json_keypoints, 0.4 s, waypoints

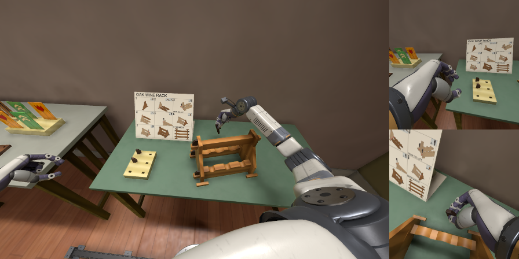R 601 -390 969, -4 44 -90, 93 -32 -19, 4, tips 15 35 124, 23 54 125, 6 54 125, -10 43 56, -22 41 51. L 527 319 1082, 22 -57 -79, -96 0 -27, 26, tips 15 -26 124, 23 -67 126, 6 -68 125, -10 -40 66, -21 -39 60. Base. Head -23 44. Camera 126 -32 1493, 66 -28 -69, -39 -92 0
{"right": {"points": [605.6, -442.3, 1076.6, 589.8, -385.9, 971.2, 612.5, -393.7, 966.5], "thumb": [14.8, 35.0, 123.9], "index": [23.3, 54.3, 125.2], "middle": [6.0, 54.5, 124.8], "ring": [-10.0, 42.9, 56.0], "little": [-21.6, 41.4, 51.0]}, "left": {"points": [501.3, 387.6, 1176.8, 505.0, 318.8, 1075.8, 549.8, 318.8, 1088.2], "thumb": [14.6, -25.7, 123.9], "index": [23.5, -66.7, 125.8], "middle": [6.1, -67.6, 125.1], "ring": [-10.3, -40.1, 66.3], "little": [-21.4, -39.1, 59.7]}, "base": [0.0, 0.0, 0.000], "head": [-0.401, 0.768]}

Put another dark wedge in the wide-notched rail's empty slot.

{"right": {"points": [526.4, -602.4, 1080.7, 534.4, -542.1, 976.8, 553.9, -546.5, 977.7], "thumb": [16.1, 52.9, 117.8], "index": [21.9, 44.6, 121.2], "middle": [5.4, 45.1, 119.9], "ring": [-10.1, 43.4, 56.0], "little": [-21.2, 41.5, 51.0]}, "left": {"points": [501.2, 387.4, 1177.0, 504.7, 318.8, 1075.8, 549.9, 318.8, 1088.2], "index": [23.5, -66.8, 125.8], "middle": [6.2, -67.6, 125.0], "ring": [-10.2, -40.2, 66.7], "little": [-21.2, -38.6, 60.4]}, "head": [-0.399, 0.768]}
